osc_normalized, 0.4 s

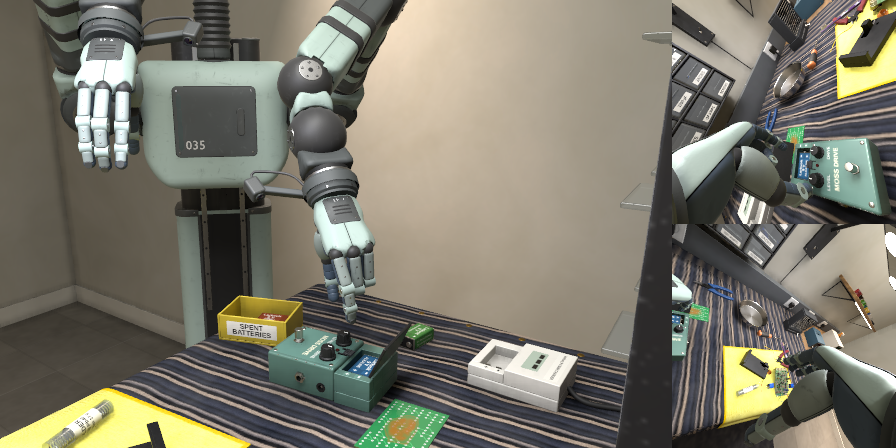R 555 -68 265, 0 0 -100, 100 0 0, 81, tips 13 -10 103, 18 89 104, 3 90 105, -11 90 102. L 594 153 96, 3 7 -100, -99 -13 -4, 34, tips 13 -7 104, 13 -71 105, 5 -36 62, -8 -34 55. Camera 1171 50 348, -95 16 -26, 17 99 0

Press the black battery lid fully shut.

[0.000, 0.000, 0.000, 0.000, 0.000, 0.000, -1.00, 0.000, 0.000, 0.000, 0.000, 0.000, 0.000, 0.000, 0.000, 0.000, 0.000, 0.000, 0.000, -0.036, -0.088, -0.003, -0.031, -0.077, 0.452, 0.16, 0.000, 0.000, 0.000, 0.000, 0.000, 0.000, 0.000, 0.000, 0.000, 0.000, 0.000, 0.000]
